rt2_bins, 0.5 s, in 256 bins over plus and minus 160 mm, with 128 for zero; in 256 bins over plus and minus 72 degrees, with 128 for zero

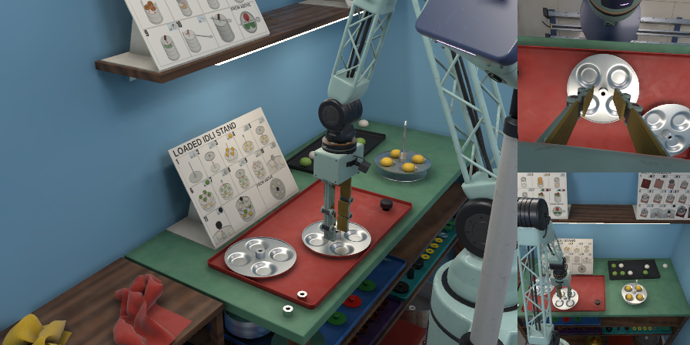R 443 -48 868, -1 0 -100, 12 99 0, 52. Camera -175 1226 1715, 51 -74 -43, -83 -56 -2

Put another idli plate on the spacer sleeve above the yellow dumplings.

0 128 128 126 128 128 128 238
